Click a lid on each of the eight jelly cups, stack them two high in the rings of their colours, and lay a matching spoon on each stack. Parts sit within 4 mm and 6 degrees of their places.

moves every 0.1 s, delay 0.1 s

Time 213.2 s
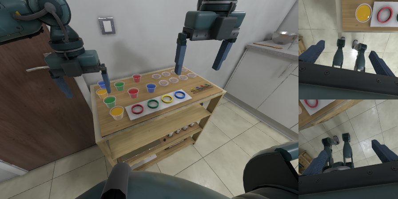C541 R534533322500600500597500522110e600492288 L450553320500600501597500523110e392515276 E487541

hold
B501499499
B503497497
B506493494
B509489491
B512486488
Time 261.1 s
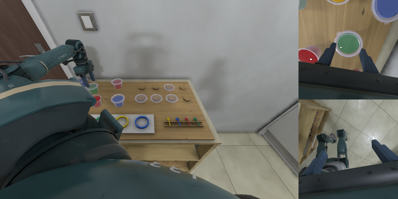C543 R592533228500600501570500429110e604503157 L410594391500600500511500599067e399542317 E545543

L549500504500506501500
L558502504501509502500
L561503504501512502500
L563504505501513502500
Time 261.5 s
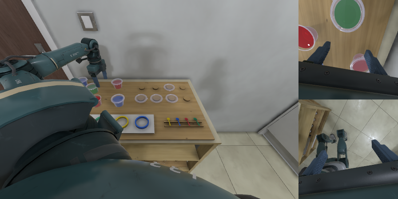C543 R592533228500600501570500429110e604503157 L432594392498600501522499598085e404540325 E545543

L563504505501513502500
L563504504502514502500
L563504504502515502500
L563504505501516502500
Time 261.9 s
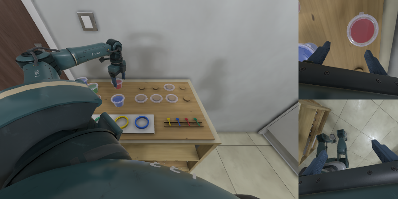C543 R592533228500600501570500429110e604503157 L460595394494600505542498591085e417537336 E545543

Re500500501 L562504505501515502500e540492525
L563504505502515502500e544492523
L562503505502515502500e548494521
L562504504501515502500
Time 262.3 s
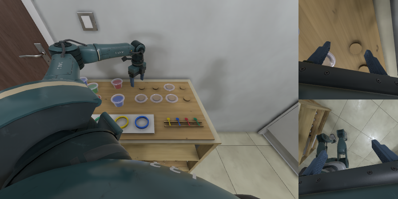C543 R592533228500600501570500429110e604503157 L487597397492599508562498578085e437534347 E545543

L562503504501514502500
L563504504502513502500
L562504504502512501500
L556505504501511501500
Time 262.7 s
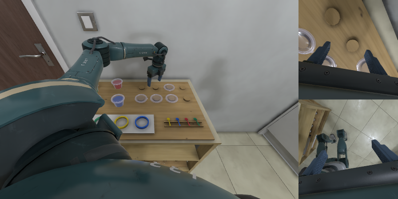C543 R592533228500600501570500429110e604503157 L515598399490599512577500564085e461535351 E545543

L549505503501509501500
L535507502501505500500
L521508501
L509506501500500500500
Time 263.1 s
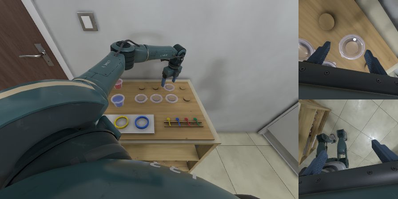C543 R592533228500600501570501429110e604503157 L533601400490599514583500555085e478538350 E545543

hold
hold
hold
hold
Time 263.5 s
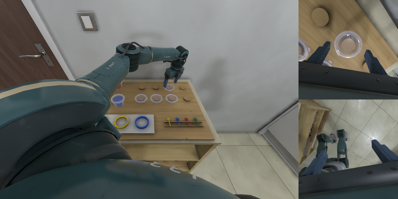C543 R592533228500600501570501429110e604503157 L535601400490599514583500555085e480538350 E545543

hold
L499508501
L499516502
L499517502
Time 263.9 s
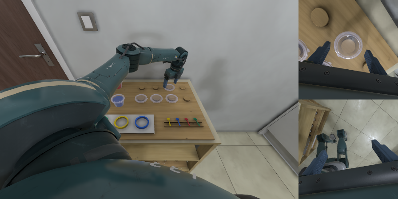C543 R592533228500600501570501429110e604503157 L534605401490599514583500555085e480540349 E545543

L499512501
L500507500
hold
hold
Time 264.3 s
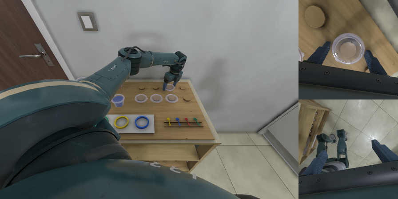C543 R592533228500600501570501429110e604503157 L534608401490598514583500555085e481541349 E545543

hold
L499499500500500500497
hold
L500500500500500500497
hold
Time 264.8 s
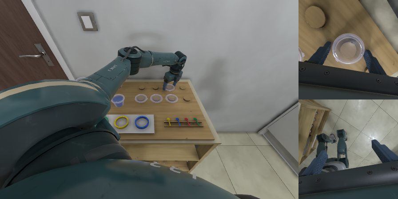C543 R592533228500600501570501429110e604503157 L534608401490598514583500555079e480541349 E545543

L500500500500500500497
L500500500
L500500500500500500497
hold
L499495500
